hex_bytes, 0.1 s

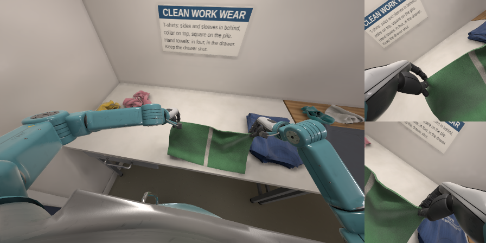R 328 476 325, -16 98 10, 19 -7 98, 0, tips 15 39 125, 21 50 126, 3 49 127. L -30 477 378, 18 98 3, -19 6 -98, 0, tips 16 -59 118, 22 -68 124, 5 -37 120. Base. Head 10 50. Camera 1524, 0 77 64, 100 0 0

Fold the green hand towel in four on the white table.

7F189D8467E27FB7FBFFF8008008008008008008008008007F37648448187F7804FFF800800800800800800800800800800800800800800
